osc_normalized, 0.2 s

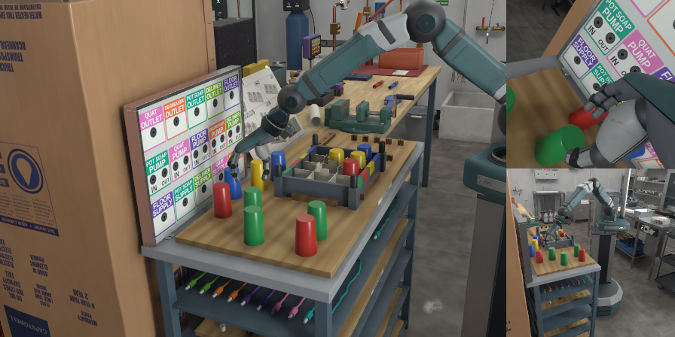R 486 -516 153, 0 0 -100, 62 -79 0, 56, tips 15 11 124, 24 82 125, 6 82 126. Base. Camera 1340 451 689, -62 -69 -37, -73 68 -5

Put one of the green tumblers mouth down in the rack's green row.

[0.000, 0.000, 0.000, 0.000, 0.000, 0.000, -0.17, 0.000, 0.000, 0.000, 0.000, 0.000, 0.000, 0.000, 0.000, 0.000, 0.001, 0.000, 0.002]
